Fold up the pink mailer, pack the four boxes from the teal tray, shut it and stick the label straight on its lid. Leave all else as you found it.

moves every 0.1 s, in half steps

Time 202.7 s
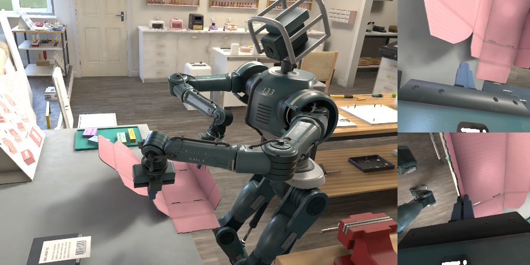C523 R507660539464593489411462474003e481596604 L471641459490593536596500528000e550591428

hold
L548504518504482493500
L595508537509464486500
L616508545512458483500e595496458
L615508546510458482500
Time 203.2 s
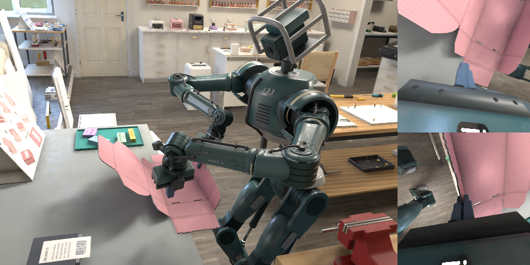C523 R507660538464593489411463475003e481596604 L487643465489592538588491547000e564591421

L615510546510458482500
L616510545512458481500
L616510545512458481500
L613510545510460482500
L608512544510462482500
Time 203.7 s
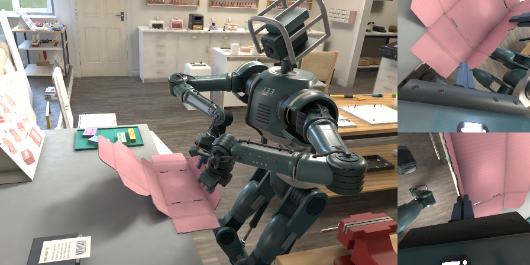C523 R507660539464593489411463474003e481596604 L517645477488590543561473575000e589591417

L598520545510464485500
L561540544507476490500
L519558540503490494500
L488558528502496496500
L471542513499494496500e451510497
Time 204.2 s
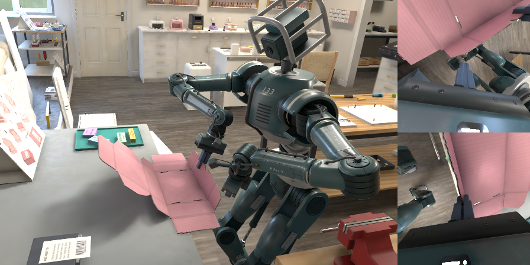C523 R507660539464593489411463474003e481596604 L530657488487588545542464583000e594593417

L456512494499488493500e449500501
L441486481497484491500
L437476488496482490500
L433476505495480489500
L437478526495480489500
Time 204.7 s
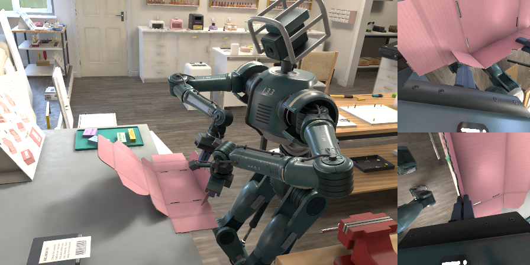C523 R507660538464593490411463475003e481596603 L515655487489591541526463589000e578593418

L446484542496480490500
L460490557495478491500
L474496566495478491500
R500500500 L494504569497480491500
L511510564497484491500e445500527
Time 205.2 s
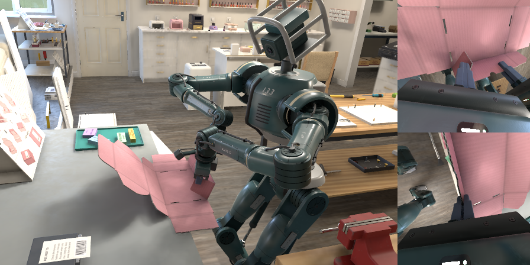C523 R507660539464593490411463475003e481596604 L506653502490593534505466594000e557593424

L525516556497490494500e458502523
L528508539e480500511
L526468498501498499500
L515426458504496496500
R500506500 L502430438509484483500
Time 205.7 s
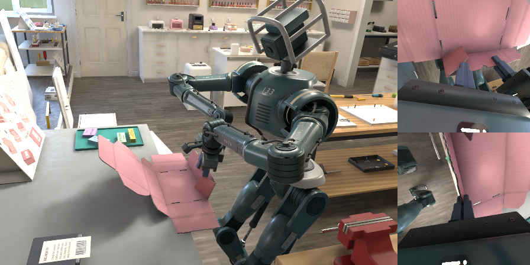C523 R507660539464593489411463474003e481596604 L512647506491594533498466594000e556590425

R500512500 L491454435514474471500
R500516500 L481468433517466462500
R500516500 L479472434520464460500
R500516500 L479474434520464460500
R500516500 L477474434518464458510
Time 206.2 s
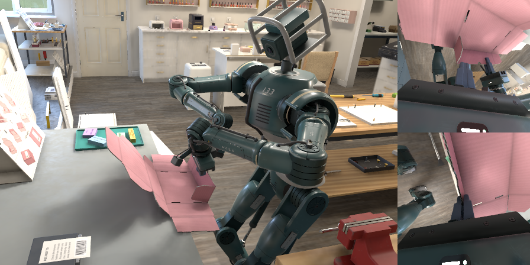C523 R507663538464593489411462475003e482598603 L507637488509587549458459581000e565589421

R501514501 L475478441518464458506
R501514501 L472482450520464460509
L464490462518462461500e477502508
R500504500 L457496475517462459518e466502513
L452500482518464458500
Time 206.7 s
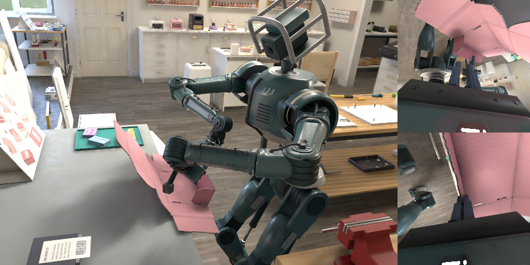C523 R507666539464593489411462475003e482600603 L498632476520570569420471553020e561590423

L452502484520464460511
L451504486518464461500
L449502487518462461511
L448502486518462461500
L450502484518464461511e468542524
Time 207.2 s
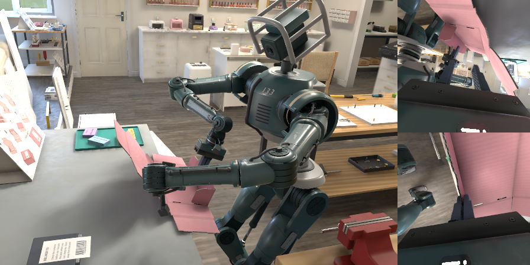C523 R507666539464593489411463474003e482600603 L485633472515549586402499518041e551596428

L449502487520464460500e471554527
L451504489520462460511e479550525
L451504486518462461500e479544525
L450502484518462461511e482540525
L449502487520464460500e479534528
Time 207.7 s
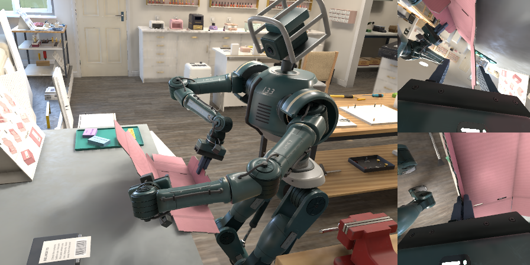C523 R507666539464593489411463474003e482600603 L471633468498529596408536487069e544608436

L454502489518466461500e485526522
L471502492511478476500e494514511
hold
hold
L500500500500500500500
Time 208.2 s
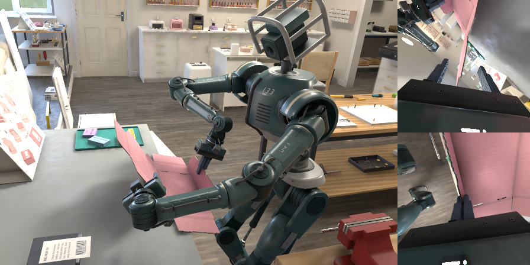C523 R507666539464593489411463474003e482600603 L465634466487522597419554477070e542612439

hold
hold
L495506530
L490514559499500501482e511528503
L486516570
L486512570501498501470
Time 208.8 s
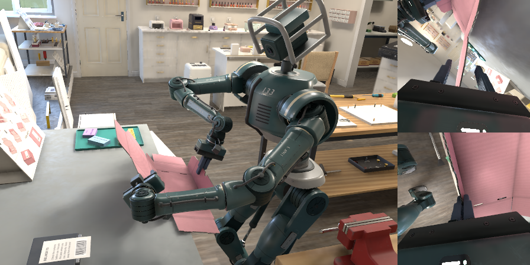C523 R507666539464593489411463474003e482600603 L462636478487522597419553477051e543616439

L486510570
L489510565500500500460
L493506542500500500463
hold
R499500499
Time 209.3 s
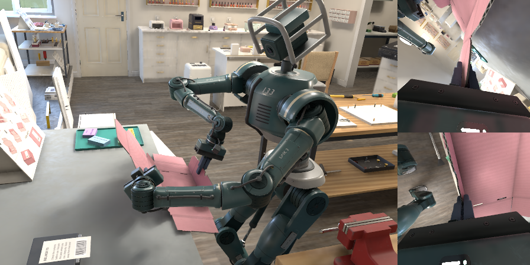C523 R507666539464593489411463475003e482600603 L460638489486522597419553476006e543620442

hold
hold
R496500498 L497500500499500501500
R485492495 L492500497497500506500
R472484491 L487502495497500508500
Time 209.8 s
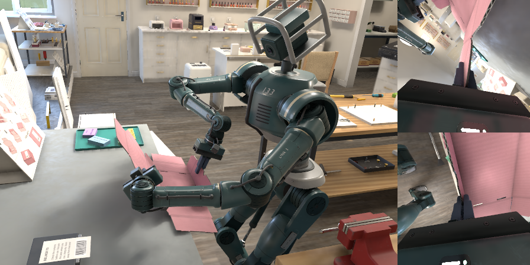C523 R505665538465593490410464475003e482599604 L459637489485522597417551476003e542619442

R464482488 L487502495495500510500
R458482487 L487502495494500514500
R457484486 L492502500494502517500
R458490487 L497504503492502518500
R458494487 L501502504491502520500
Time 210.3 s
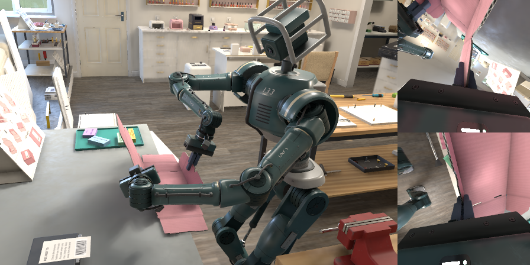C523 R496661536466593490410464474003e481595607 L457636487481523595410535474003e541619442

R461496487498500504523 L504502504491502520500
R472500491 L504504504494502511500
R485502495
hold
L501500501
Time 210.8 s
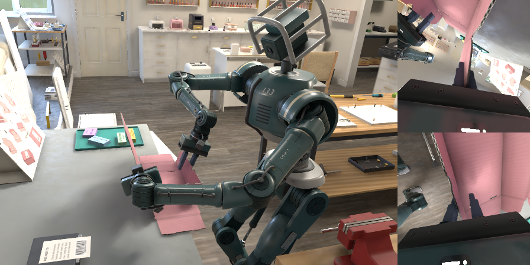C523 R491660534464593489411463474026e481594608 L457636488480524595408528473003e543620441

hold
R501494504e500488500
R508466523
R514440544494500497492
R511446561485498490500
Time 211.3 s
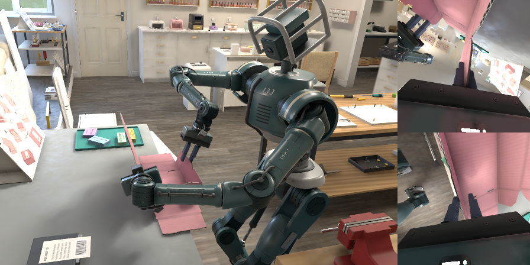C523 R494652541466593486410463475018e482590613 L457636488480524595408528473003e543620441

R502464575477496481487
R495480582468496475500
R493490583463496472491
R492492585463496472500
R490490580465496475500
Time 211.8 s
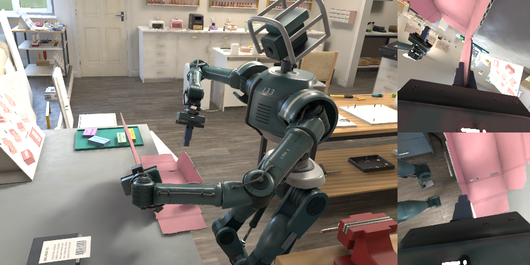C523 R493648563490589456404480480000e503591658 L457636488480524595408528473003e543620441

R493492551478498485500
R495498518
hold
R500502500501500499500
hold
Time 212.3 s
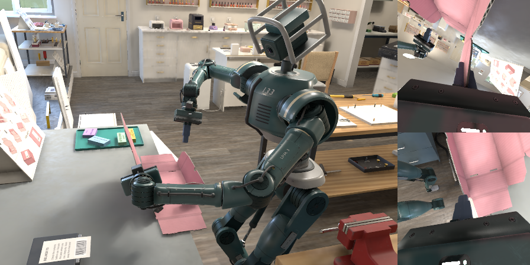C523 R492647567495587450403483481000e513591667 L457636488480524595408528473003e543620441

R500500500
R501506499
R510536493
R517566486
R513570485e478518480
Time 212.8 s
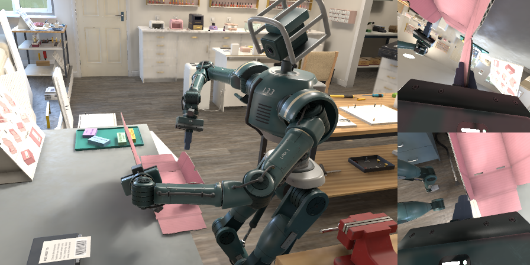C523 R494656565495587451403484481000e512594665 L457636488480524595408528473003e543620441

R499554487501502501500
R471516489506502503500
R447484487508500503500
R440472474508500503500
R450472459508500503500
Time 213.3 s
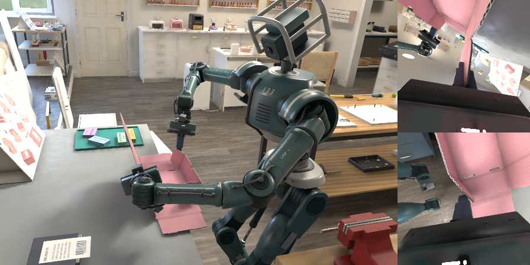C523 R485658561493589455403482481000e504594658 L457636488480524595408528473003e543619441

R466476444508500503500
R482482434508502503500
R498490431507502504500
R513498433507500504500e456494424
R526504443508500503500
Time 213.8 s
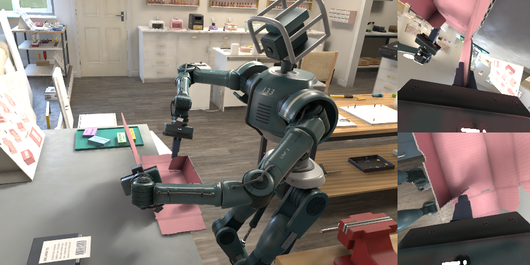C523 R483654543489592463404481479000e490593639 L457636488480525595408528474003e543619441

R528502460506500503500
R507472502
R475442540496500498500
R436452546485500495500
R404484532475498491500
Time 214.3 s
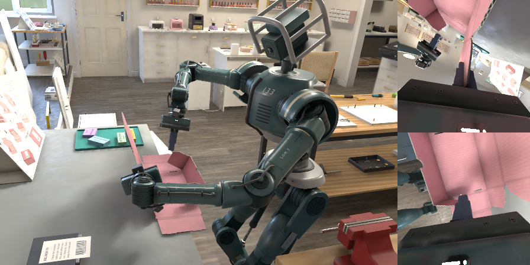C523 R476646546491590458404481480000e491590642 L458636488480525595408528474003e543619441

R386504525471498489500
R383508525468500489500
R385508523469500491500
R386510522469498491500e496532487
R399516515471498492500
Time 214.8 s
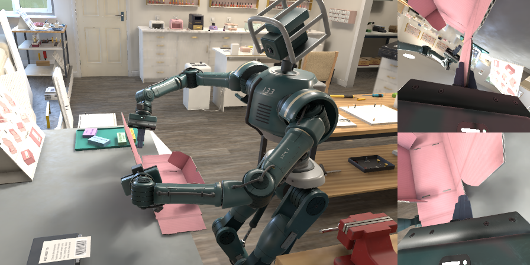C523 R445648552501575433402487484000e494598646 L457636488480524595408528474003e543619441

R416526507476500495500
R455548487486500497500
R494562470
R523550481504504502500
R540524501510508505500
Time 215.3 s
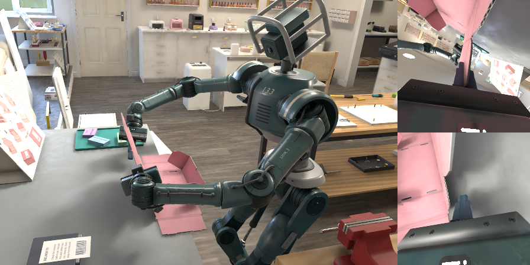C523 R440660549501570428402488486000e492608639 L457636488480524595408528474003e543619441

R555498514511512506500e520468550
R563482515511512506500
R565480502513512507500
R563482485513512507500
R559486466513514507500
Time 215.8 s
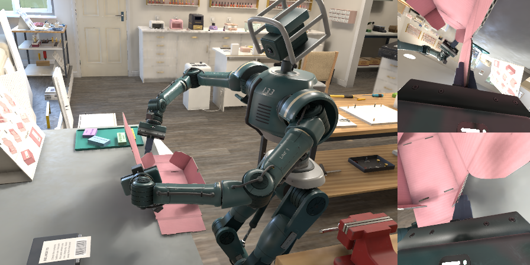C523 R456656549487577438402481496000e497599649 L458636488481525595408528474003e543619441

R550490451511514506500 L500500500499498501500
R536496439510512507500
R522500436511512509500 L497500500
R506504437511512509500e463496428
R493500449510512507500e471496440
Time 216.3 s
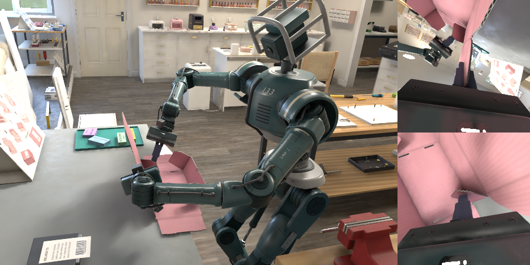C523 R462655533474582448404473506000e489597637 L457636488480525595408528474003e543619441

R487468495e493482490
R490438545501500501521
R507450581499494501500
R528484597497492500539
R538502604497490500500
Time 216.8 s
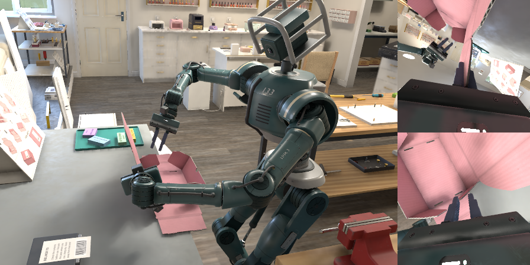C523 R465647550474581448404471503026e495592648 L457636488480525595408528473003e543620441

R542508606497488500540
R542512606499488501533
R542512606499488501540
R542512606497488500536
R541512599497490500500
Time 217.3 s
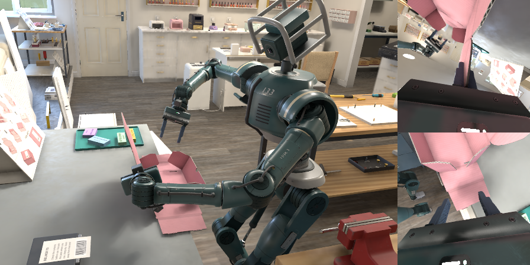C523 R476649579479580443405471494071e522591672 L457636488480525595408528473003e543620441

R524508560500494500500
R508504520
hold
hold
hold
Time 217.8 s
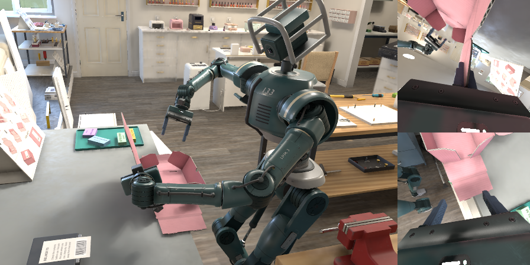C523 R478650584481580443405471492085e530590676 L457636488480525595408528473003e543620441

R506544519493498496511
R513588534488496490520
R516604534486496488500
R515594519489496491512
R514574495493498493500
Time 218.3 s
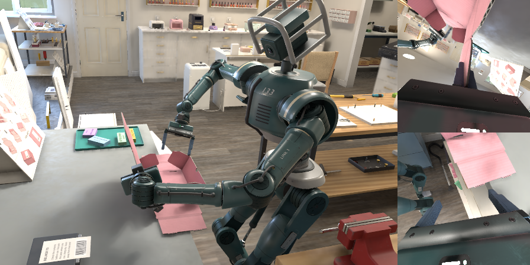C523 R482672589489575434403478491110e530593676 L457636488480525595408528473003e543620441

R515548472497498494500
R517508454499498499500e471508486
R517468443499500501500e478494491
R510436447
R503418451500502503500
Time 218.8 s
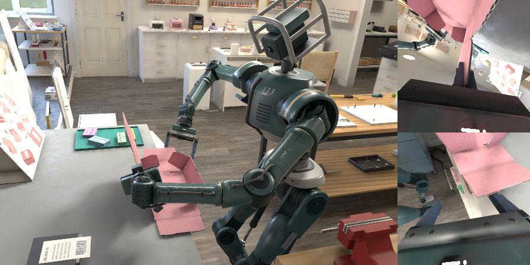C523 R485667577489574433403479492110e524594673 L457636487480525595408527474003e543619441

R499418449505502506500
R502426443510500507500
R506438434518502510500
R511450427525504515500
R511468424528504521500
